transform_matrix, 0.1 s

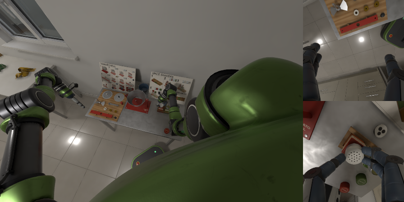R 450 -371 908, -2 -1 -100, -8 -100 1, 30, tips 0 -24 144, 12 24 146, -12 23 146. L 717 244 1141, 4 1 -100, -94 -34 -4, 126, tips 0 75 145, 12 -74 147, -12 -74 147. Base. Camera 92 -35 1802, 43 -26 -86, -52 -86 0
right matrix: 0.997 -0.077 -0.016 0.450 -0.078 -0.997 -0.008 -0.371 -0.015 0.010 -1.000 0.908; gripper: 0.030; thumb: 0.000 -0.024 0.144; index: 0.012 0.024 0.146; middle: -0.012 0.023 0.146
left matrix: 0.336 -0.941 0.036 0.717 -0.942 -0.336 0.005 0.244 0.007 -0.035 -0.999 1.141; gripper: 0.126; thumb: 0.000 0.075 0.145; index: 0.012 -0.074 0.147; middle: -0.012 -0.074 0.147
base: 0.000 0.000 0.000

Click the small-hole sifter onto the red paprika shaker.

right matrix: 0.997 -0.077 -0.016 0.450 -0.078 -0.997 -0.007 -0.371 -0.016 0.008 -1.000 0.912; gripper: 0.016; thumb: 0.000 -0.005 0.138; index: 0.012 0.008 0.141; middle: -0.012 0.007 0.142
left matrix: 0.336 -0.941 0.035 0.717 -0.942 -0.336 0.005 0.244 0.007 -0.035 -0.999 1.141
